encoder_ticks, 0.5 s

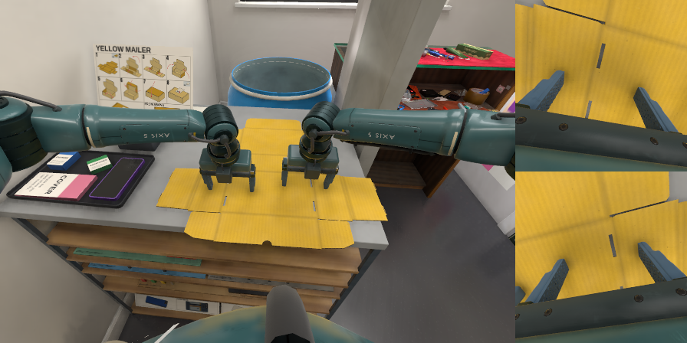R joints 91 21 -105 82 -96 71 -117, 544 -76 867, 18 0 -98, 1 -100 0, 100. L joints 89 31 -101 94 -102 74 -112, 513 119 867, 18 1 -98, 3 -100 0, 100. Torso joints 366. Base. Head 6 43. Camera 111 9 1299, 73 7 -68, 10 -100 0
3085,2283,857,2977,955,2857,712,100,3062,2398,894,3117,891,2890,771,100,366,0,0,2048,2113,2536

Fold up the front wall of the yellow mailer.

3094,2337,833,3050,951,2844,734,100,3059,2368,883,3144,886,2897,829,100,367,0,0,2048,2114,2537
